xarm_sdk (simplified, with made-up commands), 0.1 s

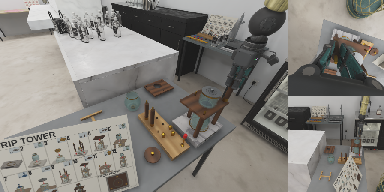R 383 -523 1063, 0 -1 -100, 45 89 -1, 18. Camera 480 78 1382, 39 -67 -64, -87 -50 0
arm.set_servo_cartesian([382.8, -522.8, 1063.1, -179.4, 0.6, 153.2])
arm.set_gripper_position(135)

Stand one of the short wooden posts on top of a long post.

arm.set_servo_cartesian([382.9, -523.0, 1058.7, -179.4, 0.6, 153.2])
arm.set_gripper_position(0)
